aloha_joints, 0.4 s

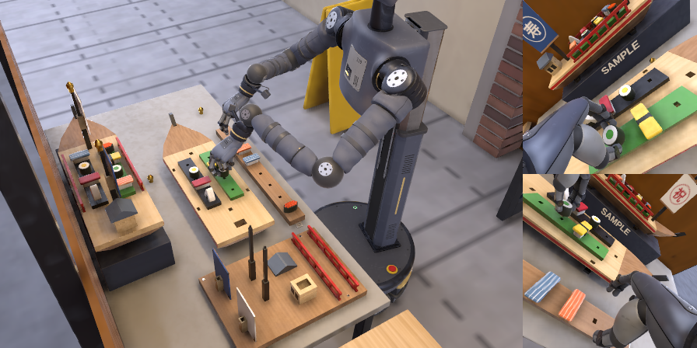R joints 25 40 -37 120 28 -79 35, 496 -176 88, 0 0 -100, 98 22 0, 68, tips 15 5 125, 24 88 126, 7 88 125, -10 40 66, -21 39 60. L joints 52 18 -60 93 19 -92 68, 598 65 107, 0 0 -100, -97 -22 0, 29, tips 15 -24 124, 24 -68 125, 6 -69 125, -10 -42 56, -22 -42 51. Torso joints 725. Base. Camera 803 1298 1205, -20 -72 -67, -96 28 -1
[0.914, 0.315, -1.051, 1.618, 0.331, -1.610, 1.182, 0.30, 0.015, -0.024, 0.124, 0.024, -0.068, 0.125, 0.006, -0.069, 0.125, -0.010, -0.042, 0.056, -0.022, -0.042, 0.051, 0.431, 0.702, -0.637, 2.092, 0.495, -1.384, 0.610, 0.71, 0.015, 0.005, 0.125, 0.024, 0.088, 0.126, 0.007, 0.088, 0.125, -0.010, 0.040, 0.066, -0.021, 0.039, 0.060, 0.725, 0.000, 0.000, 0.000]

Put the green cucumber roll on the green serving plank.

[0.908, 0.315, -1.054, 1.618, 0.324, -1.605, 1.187, 0.15, 0.016, -0.036, 0.122, 0.023, -0.062, 0.124, 0.006, -0.064, 0.124, -0.010, -0.043, 0.055, -0.021, -0.041, 0.051, 0.431, 0.702, -0.637, 2.092, 0.495, -1.383, 0.609, 0.71, 0.015, 0.006, 0.125, 0.024, 0.088, 0.126, 0.007, 0.089, 0.126, -0.010, 0.040, 0.065, -0.021, 0.039, 0.060, 0.725, 0.000, 0.000, 0.000]
